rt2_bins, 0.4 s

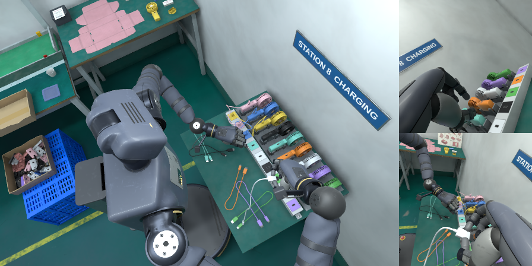R 406 -115 436, -37 12 -92, 27 96 2, 4, tips 16 33 107, 18 59 108, 6 45 63, -10 43 56, -22 42 51. L 398 131 161, 63 -32 -71, -54 48 -69, 8, tips 15 -30 125, 16 -62 126, 6 -44 75, -10 -40 66, -22 -39 59. Base. Camera 234 -307 1224, -1 47 -88, 96 -25 -14

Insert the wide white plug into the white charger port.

0 145 153 129 128 128 128 254 128 128 128 128 128 128 128 128 128 128 128 128 128 128 128 128 128 128 128 128 128 234 128 128 128 128 128 128 128 128 128 128 128 128 128 128 128 128 128 128
